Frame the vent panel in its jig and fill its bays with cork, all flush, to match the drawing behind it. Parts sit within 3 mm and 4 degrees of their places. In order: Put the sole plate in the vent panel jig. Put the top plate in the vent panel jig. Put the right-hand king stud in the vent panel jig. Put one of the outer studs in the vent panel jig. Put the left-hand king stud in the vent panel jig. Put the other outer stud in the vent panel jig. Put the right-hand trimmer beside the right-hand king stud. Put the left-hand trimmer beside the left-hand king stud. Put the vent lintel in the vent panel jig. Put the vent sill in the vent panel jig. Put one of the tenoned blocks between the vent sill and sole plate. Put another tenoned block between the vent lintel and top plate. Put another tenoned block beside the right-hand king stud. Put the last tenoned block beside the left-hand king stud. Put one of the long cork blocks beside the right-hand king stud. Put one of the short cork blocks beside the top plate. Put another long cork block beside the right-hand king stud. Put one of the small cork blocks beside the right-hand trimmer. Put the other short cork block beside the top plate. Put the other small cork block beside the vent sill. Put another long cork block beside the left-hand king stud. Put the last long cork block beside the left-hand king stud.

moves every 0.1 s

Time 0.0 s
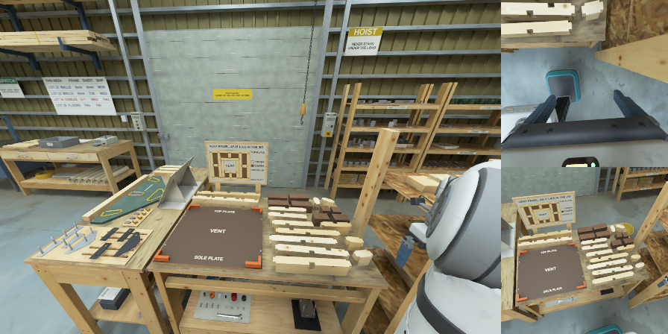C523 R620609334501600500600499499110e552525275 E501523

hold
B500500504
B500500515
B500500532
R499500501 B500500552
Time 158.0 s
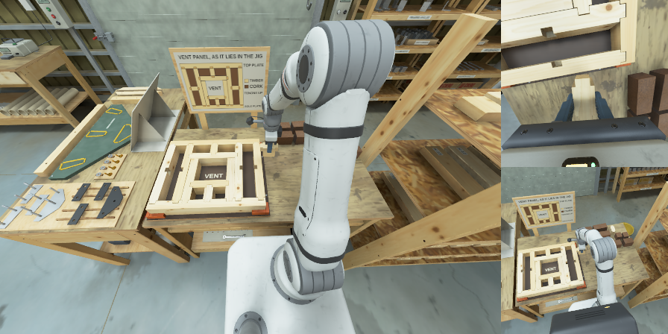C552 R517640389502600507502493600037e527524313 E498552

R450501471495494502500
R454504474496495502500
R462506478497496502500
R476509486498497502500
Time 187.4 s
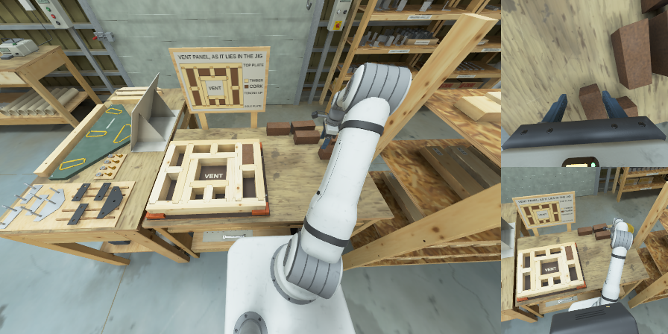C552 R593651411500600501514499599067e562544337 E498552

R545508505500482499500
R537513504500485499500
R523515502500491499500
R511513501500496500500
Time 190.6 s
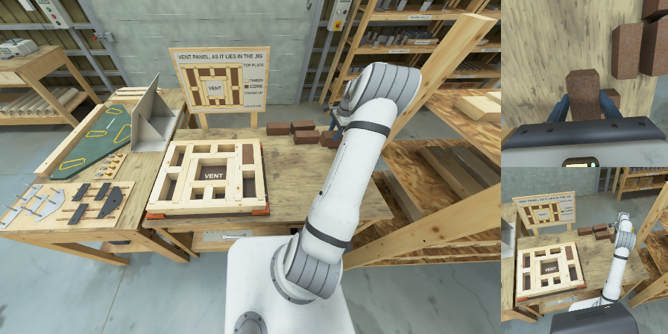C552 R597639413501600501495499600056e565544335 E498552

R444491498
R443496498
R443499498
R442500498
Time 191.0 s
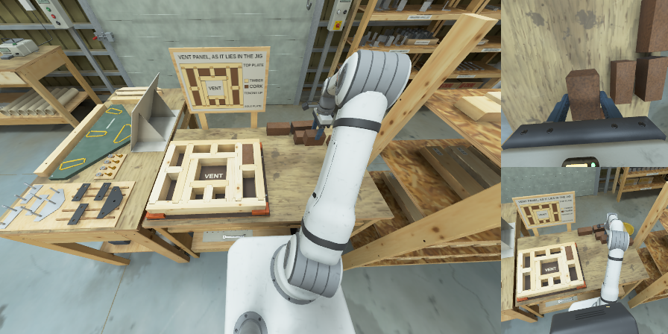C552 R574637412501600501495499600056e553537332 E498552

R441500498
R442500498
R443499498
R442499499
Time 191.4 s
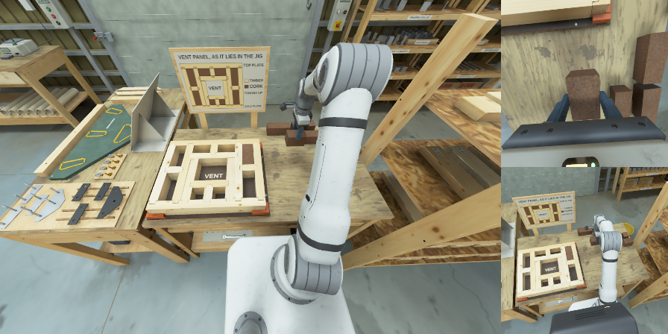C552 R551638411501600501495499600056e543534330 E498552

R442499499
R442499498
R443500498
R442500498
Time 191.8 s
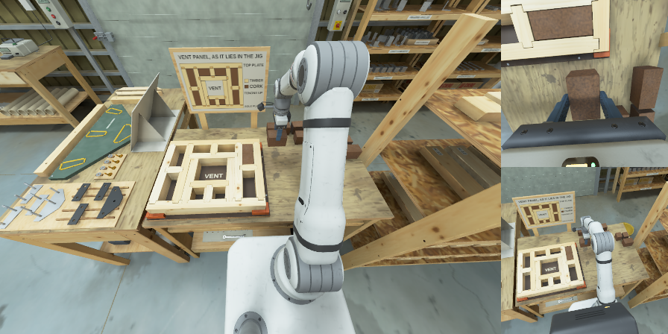C552 R527637410501600501495499600056e533533329 E498552

R442500498
R442500498
R443500498
R443499499
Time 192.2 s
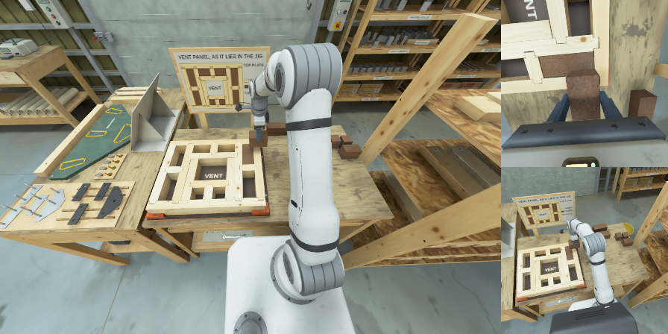C552 R503638409501600501495499600056e522534329 E498552

R442499499
R442500498
R442501498
R444501498
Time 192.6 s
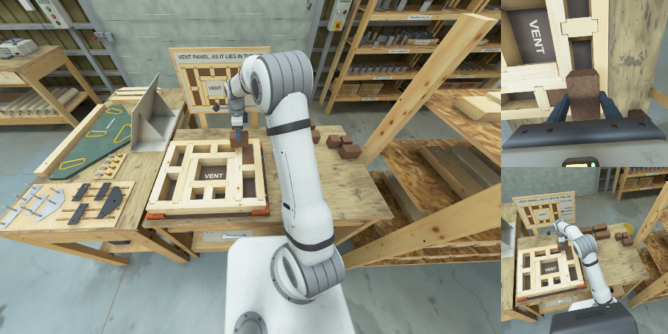C552 R480638408501600501495499600056e512537330 E498552

R450504498
R459507499
R474510499
R487510500
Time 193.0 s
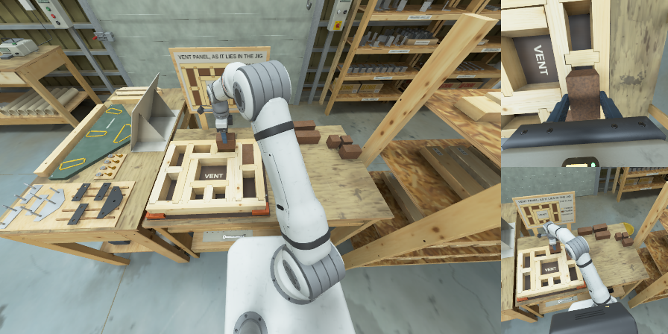C552 R465641407501600501495499600056e503542332 E498552

R496506500
hold
hold
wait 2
R500504500
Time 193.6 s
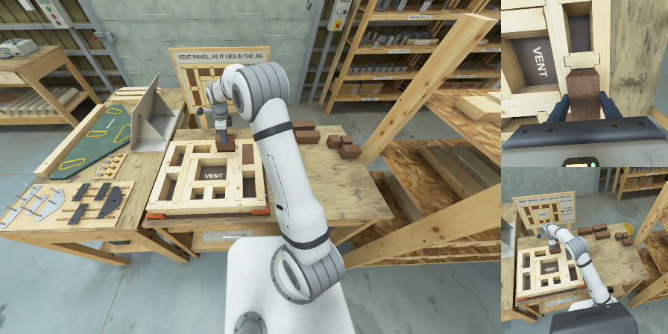C552 R465642407500600501495499600056e502543332 E498552

R500508500
R500510499
R500509500
R500507500
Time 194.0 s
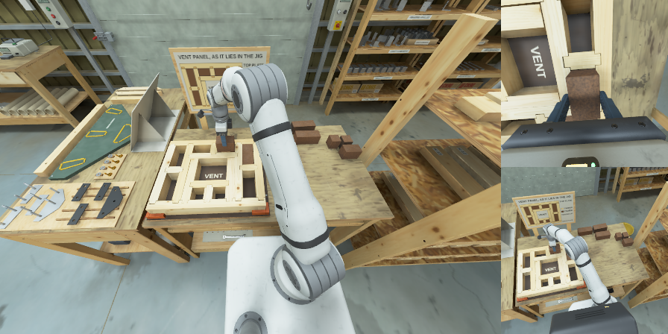C552 R465646407500600501495499600056e502544333 E498552

R500506500
R501504500
hold
hold
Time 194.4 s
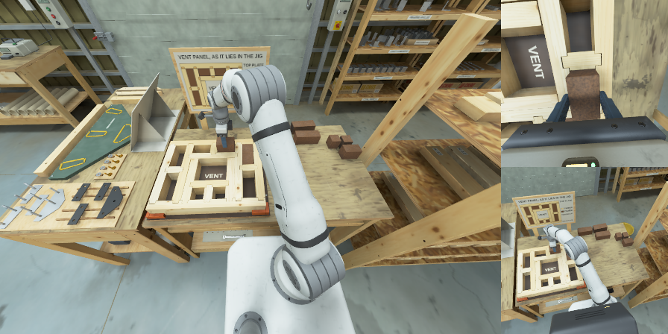C552 R465647407500600501495499600056e502545334 E498552

hold
hold
R500507499
R500514499499500500500
R499520499
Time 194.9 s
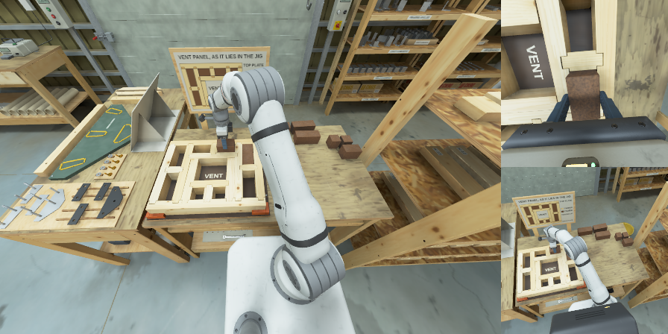C552 R465651407500600500495500600056e501546335 E498552

R499520500
R500516500
R501512500500500500511
R500507500
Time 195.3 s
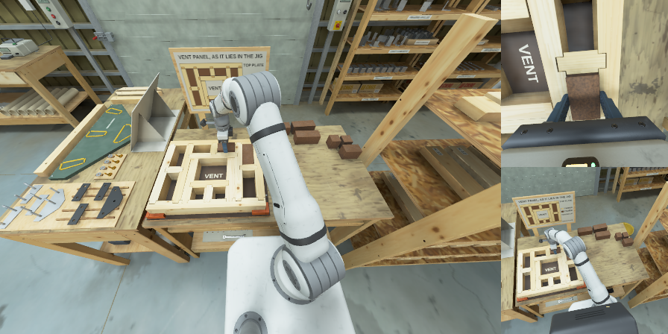C552 R465658407500600500495500600056e500549337 E498552

hold
hold
hold
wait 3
R502493501
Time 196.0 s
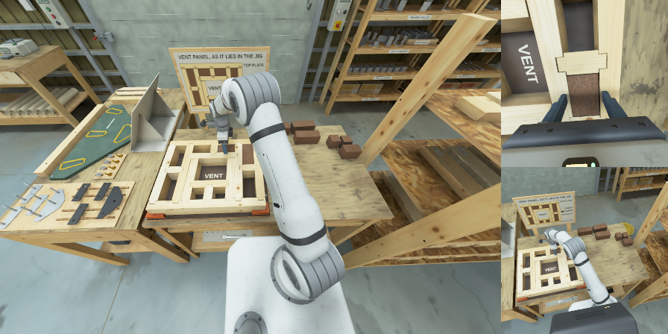C552 R465658407500600500495500600067e500549338 E498552

R506486502
R521482506
R536484510
R548490514
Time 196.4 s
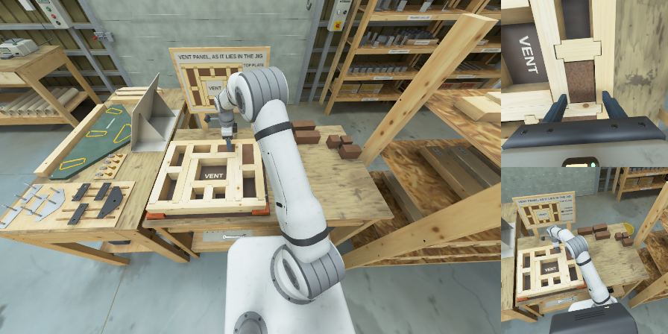C552 R472652410500600500495500600067e505546337 E498552

R553495516
R555499516
R555500516
R555500516
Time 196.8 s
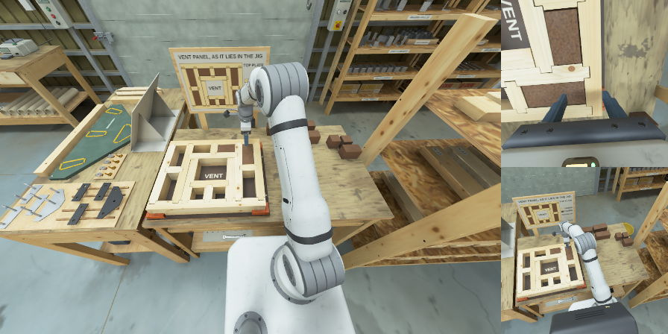C552 R494651416500600500495500600067e515545339 E498552

R555500516
R555500516
R554500516
R554500516501500500500
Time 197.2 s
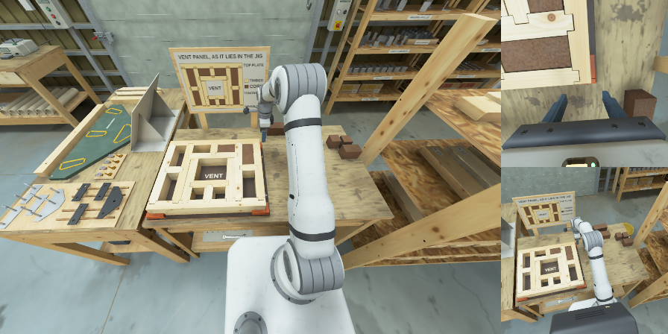C552 R516651423500600500495500600067e526547343 E498552

R554500516
R555499516
R555500516
R555500516
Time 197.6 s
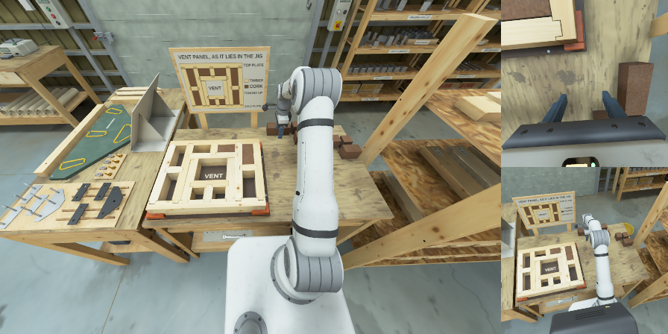C552 R538651430500600501494499600067e537551347 E498552

R555500516
R555500516
R554500516
R554501516
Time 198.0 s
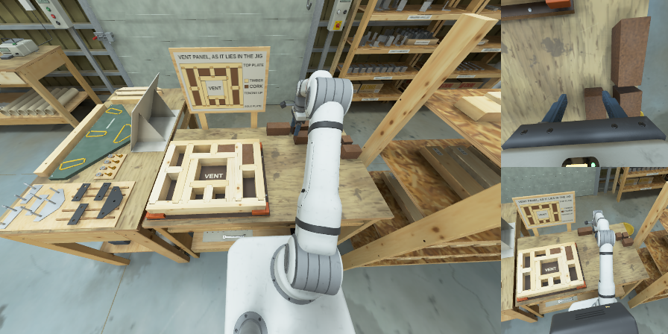C552 R560651437500600500494500600067e548558351 E498552

R553503516
R546509514
R536513511
R521515506
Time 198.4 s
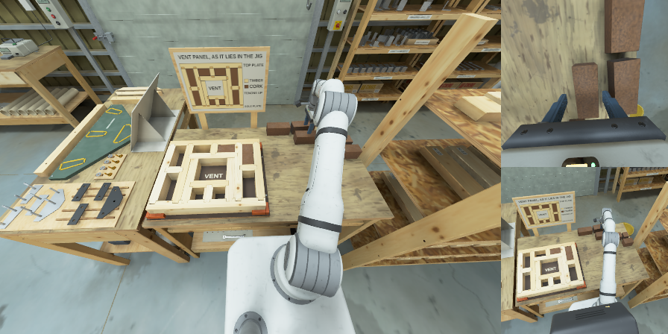C552 R579654443500600500495500600067e557570356 E498552

R509512502
R502507500
hold
hold
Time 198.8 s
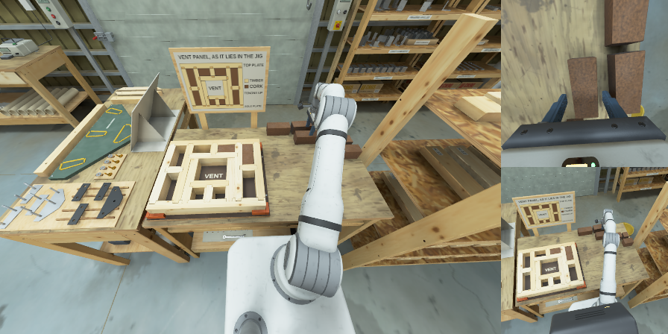C552 R582657443500600501495499600067e559572357 E498552

hold
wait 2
R500508500500501500500
R500516500
R500521500
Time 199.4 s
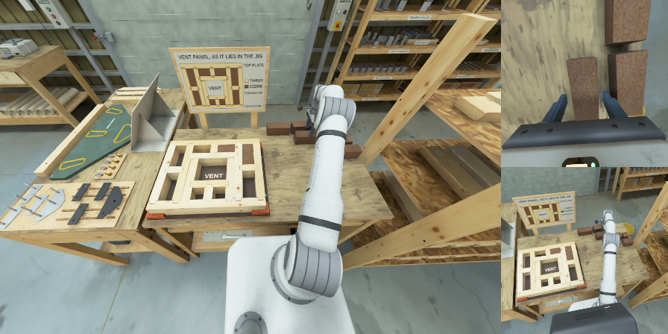C552 R582660444500600501495499600067e559574358 E498552

R500518500
R500511500
hold
R500499500
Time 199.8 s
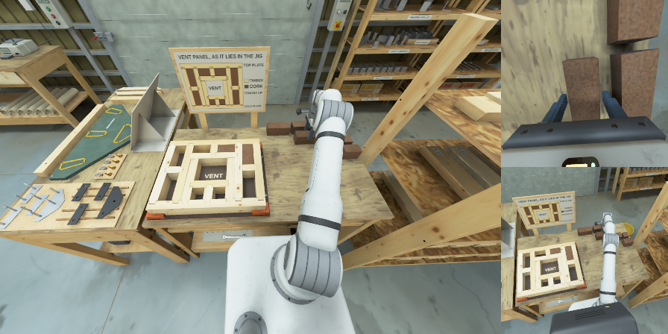C552 R582665444500600501495499600067e559576359 E498552

R500499499500500500478
hold
hold
hold
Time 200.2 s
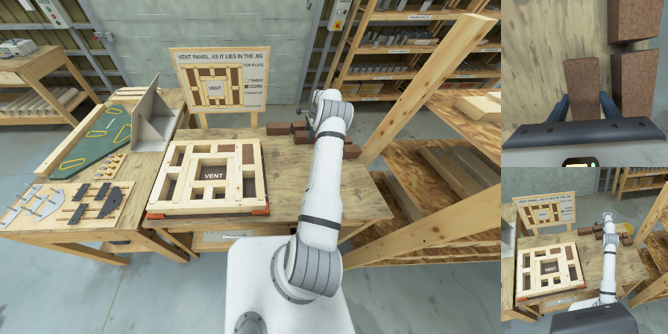C552 R582665444500600501495499600056e559576359 E498552

hold
hold
R500492500
R500483500
R500467500
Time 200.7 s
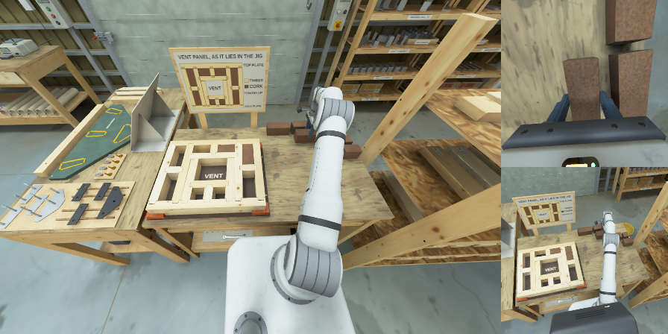C552 R582661444500600501495499600056e559575358 E498552

R499455499
R495447495500503500500
R489449488500506500500
R478462477500511500500
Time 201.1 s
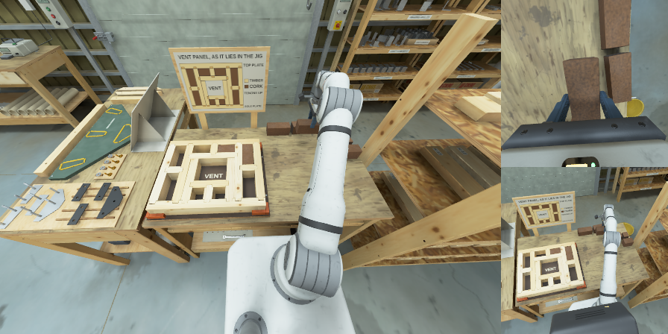C552 R579641440501600501501499600056e557564353 E498552

R468477467500516501500
R462490461500519501500
R461495459499520500500
R462499459499520500500
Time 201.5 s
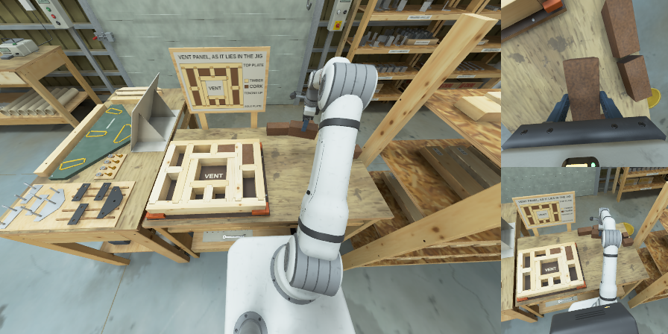C552 R564637425500600501527499596056e549546341 E498552

R461499460499520500500
R461499460500520501500
R462499460500520501500
R462499460499520500500
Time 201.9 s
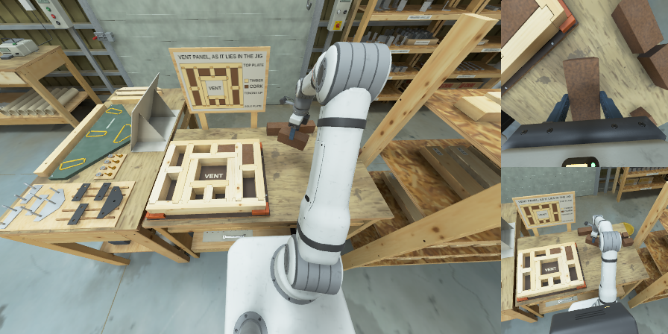C552 R549638408500600502553499585056e542534329 E498552

R461499460499520500500
R461499460500520500500
R462499459500520501500
R462499460499520501500
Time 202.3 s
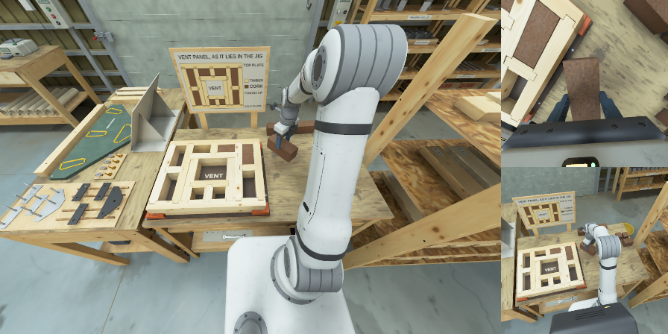C552 R535637394500600502573499569056e535525317 E498552

R462499460499520501500
R461500460499520500500
R462499459500520500500
R462499460500520500500
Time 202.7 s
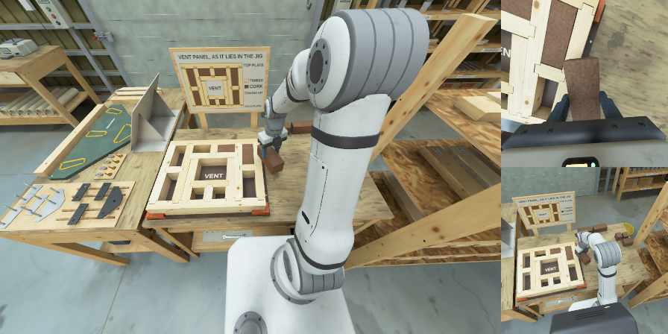C552 R518638375501600501590499543056e530520306 E498552

R462499460500519501500
R461500461499519501500
R462501461499519501500
R466504466500518500500
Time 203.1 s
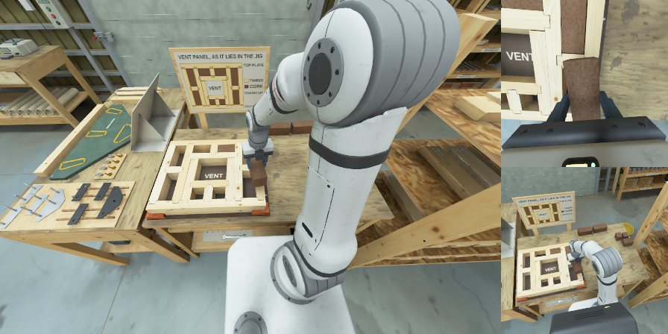C552 R502638359500600501599500517056e526517296 E498552

R473508472500515500500
R483510482499509501500
R491511491499504501500
R497507497
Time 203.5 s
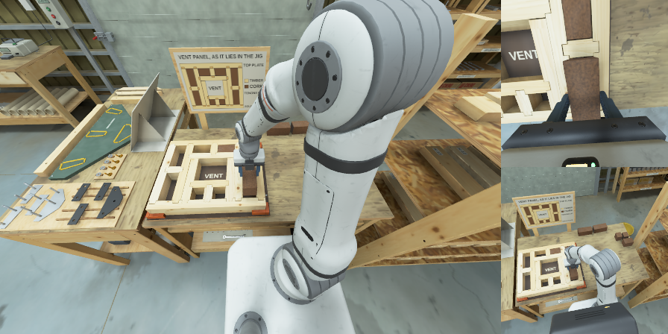C552 R496642353500600500600500505056e523517294 E498552

hold
hold
hold
hold
R500504500
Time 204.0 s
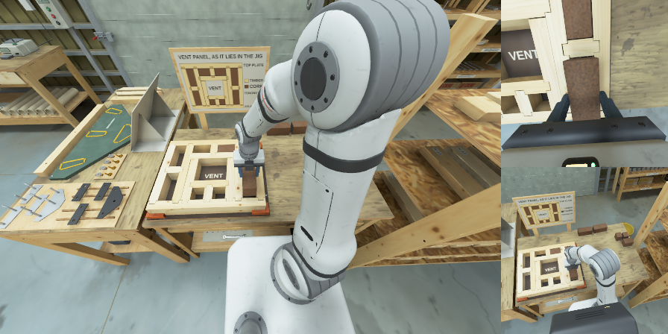C552 R496642353500600500600500505056e523517294 E498552

R500508500500501500500
R500510500
R499508501
R500507500
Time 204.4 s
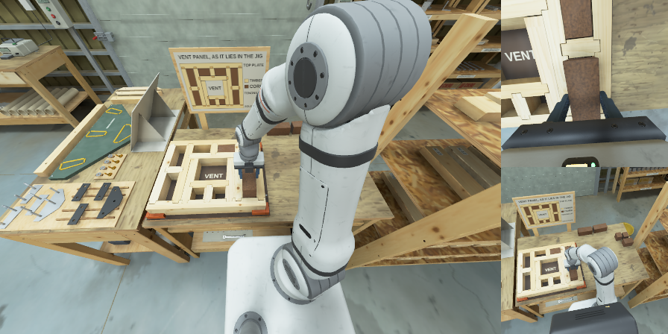C552 R496646353500600500600500504056e522518297 E498552

R500506500
R500504500
R500502500
hold
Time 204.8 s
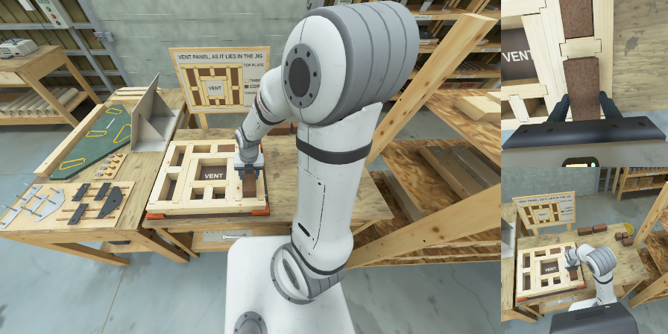C552 R496648353500600500600500505056e521518298 E498552

hold
R500499500
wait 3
R500507500
R500515500
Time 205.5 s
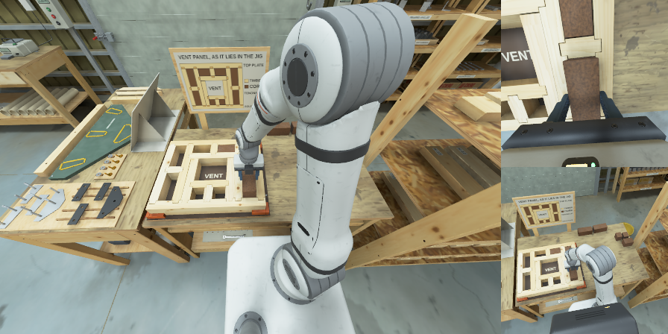C552 R496648353500600501600500505056e521518299 E498552

R500520500
R500519500500499500500
R501516499
R501513499500500500511
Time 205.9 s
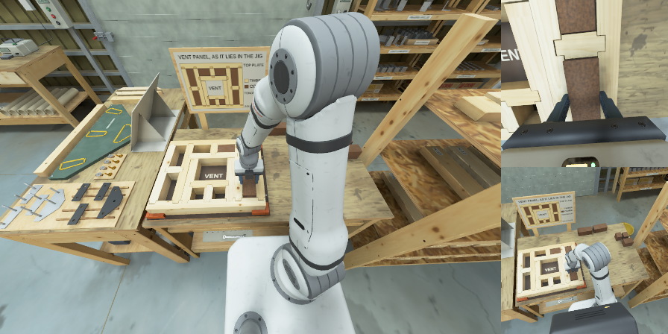C552 R496657353500600500600500505056e518521305 E498552

R500507500
hold
hold
hold
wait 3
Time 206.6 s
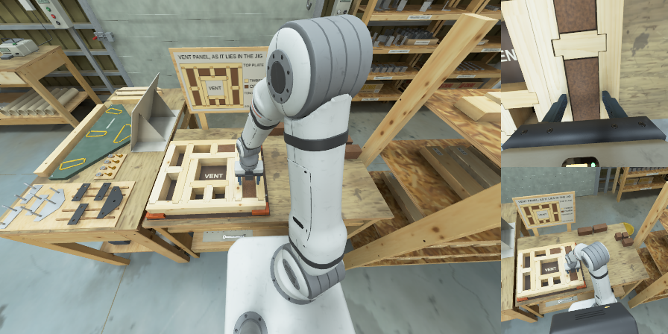C552 R496658353500600500600500505067e517522307 E498552

R502493501500499500500
R505486503500498500500
R518482511500494500500
R532483520500489500500
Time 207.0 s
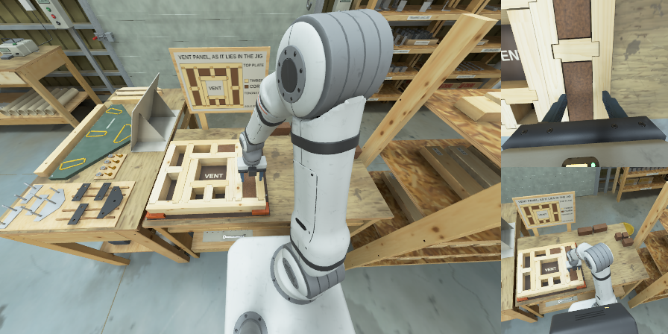C552 R501653356500600500599500511067e520520304 E498552

R543489528500485500500
R547496531500483500500
R548500532500482500500
R549500532500482499500
